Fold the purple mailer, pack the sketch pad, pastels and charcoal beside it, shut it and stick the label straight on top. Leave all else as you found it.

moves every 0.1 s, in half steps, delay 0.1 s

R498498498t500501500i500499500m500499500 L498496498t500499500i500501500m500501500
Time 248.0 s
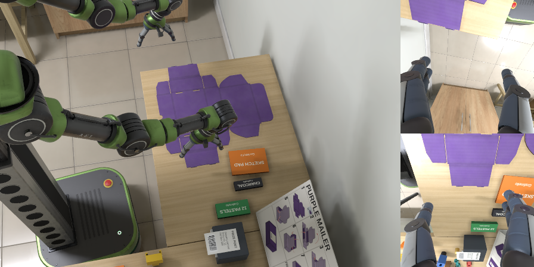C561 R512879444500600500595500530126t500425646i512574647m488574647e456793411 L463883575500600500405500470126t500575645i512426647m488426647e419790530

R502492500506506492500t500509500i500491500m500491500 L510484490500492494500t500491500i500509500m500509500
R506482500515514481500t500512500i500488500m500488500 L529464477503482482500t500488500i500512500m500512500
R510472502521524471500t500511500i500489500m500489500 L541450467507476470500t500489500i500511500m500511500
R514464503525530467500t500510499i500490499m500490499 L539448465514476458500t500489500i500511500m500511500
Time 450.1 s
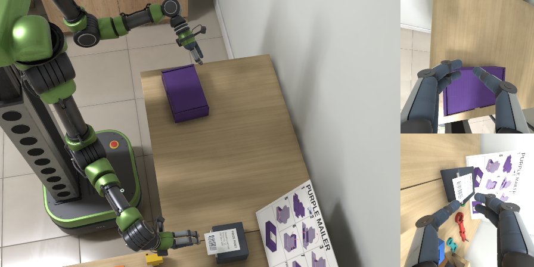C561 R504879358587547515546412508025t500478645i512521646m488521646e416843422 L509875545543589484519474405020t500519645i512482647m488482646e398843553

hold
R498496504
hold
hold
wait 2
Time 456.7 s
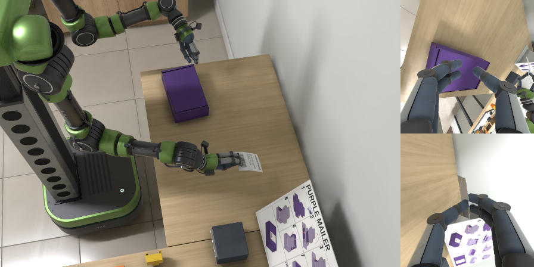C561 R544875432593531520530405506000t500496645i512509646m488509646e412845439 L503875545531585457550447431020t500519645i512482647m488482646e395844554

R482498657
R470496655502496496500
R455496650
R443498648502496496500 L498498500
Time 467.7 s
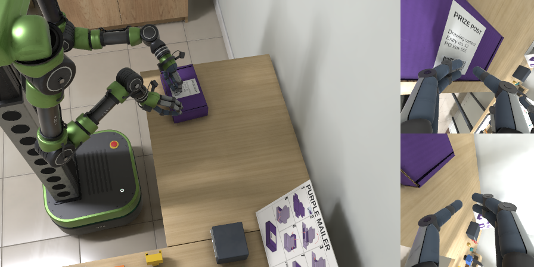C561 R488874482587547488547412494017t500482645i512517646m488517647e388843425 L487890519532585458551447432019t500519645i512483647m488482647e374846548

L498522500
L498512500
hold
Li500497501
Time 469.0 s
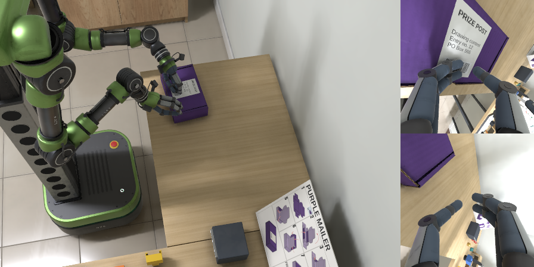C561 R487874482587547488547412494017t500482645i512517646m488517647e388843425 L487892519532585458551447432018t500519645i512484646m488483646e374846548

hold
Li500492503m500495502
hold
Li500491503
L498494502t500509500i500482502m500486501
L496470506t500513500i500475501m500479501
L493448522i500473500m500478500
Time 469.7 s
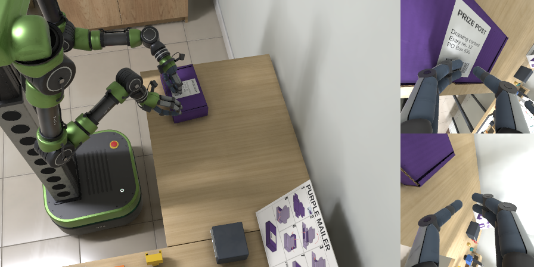C561 R487874481587547488547412494017t500482645i512517646m488517647e388843425 L487892519532585458551447432022t500520645i512482646m488481647e374846548

L488434546i500478499
L485430574i500497499m500500499
L481434595i500509500m500507500
L478440609i500512500
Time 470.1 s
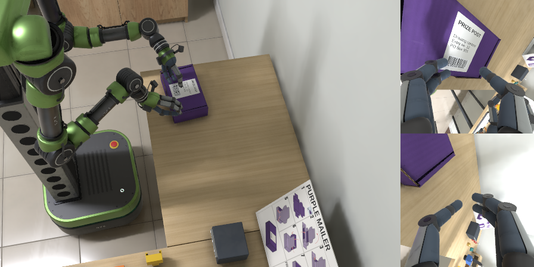C561 R487874482587547488547412494017t500482645i512517646m488517647e388843425 L486883525532585458551447432055t500532645i512457647m488461647e373846547

L478444617i500509500m500505500
L480456599
L486472564
hold
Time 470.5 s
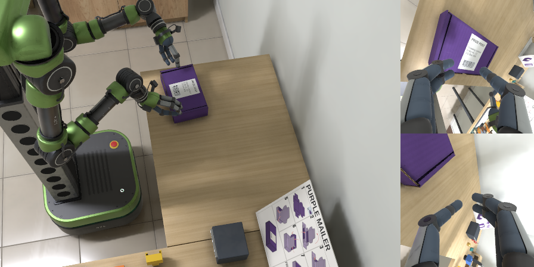C561 R487874482587547488547412494017t500482645i512517646m488517647e388843425 L482874542532585457551447433046t500532645i512468647m488469647e375846548

hold
L498498502
hold
hold
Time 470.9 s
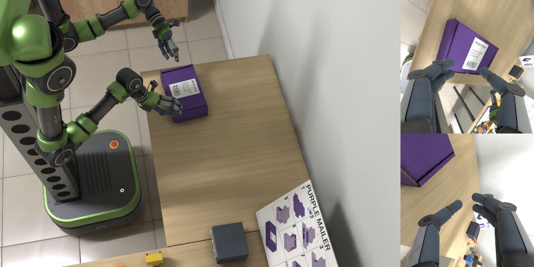C561 R487874482587547488547412494017t500482645i512517646m488517647e388843425 L482873546532585458551447432046t500532645i512469647m488469647e376846548

hold
R498498500
hold
hold
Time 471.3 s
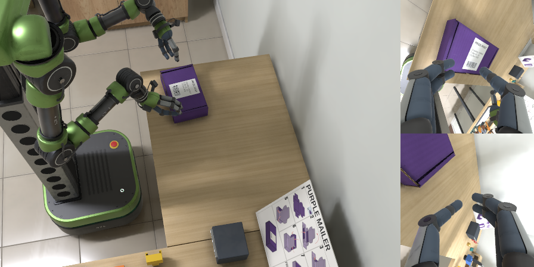C561 R487874482587547488547412494017t500482645i512517646m488517647e388843425 L482873546532585458551447432046t500532645i512469647m488469647e376846548

hold
hold
hold
hold
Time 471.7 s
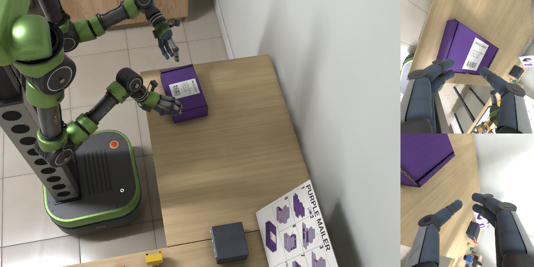C561 R487874482587547488547412494017t500482645i512517646m488517647e388843425 L482873546532585458551447432046t500532645i512469647m488469647e376846548

done
